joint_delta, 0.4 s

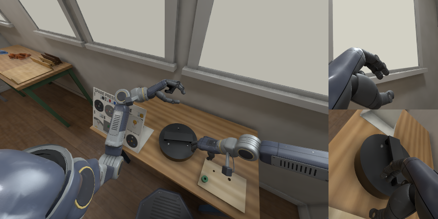R joints 57 92 -125 117 79 -22 -7, 358 -121 980, 0 -1 -100, 39 92 -1, 63, tips 15 8 124, 23 86 125, 6 86 125, -10 40 66, -21 39 60. L joints 28 28 -24 101 99 -69 -24, 468 35 1248, -1 -92 -39, -55 33 -77, 30, tips 15 -24 125, 23 -69 125, 6 -69 125, -10 -40 66, -22 -39 60. Torso joints 697. Base. Camera 110 17 1557, 65 15 -74, 23 -97 0

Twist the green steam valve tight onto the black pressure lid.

R642453457526681454092501t500500500i500500500r500500500l500500500 L501499500499500499499500t500500500i500500500m500500500r500500499l500500500 B500500500
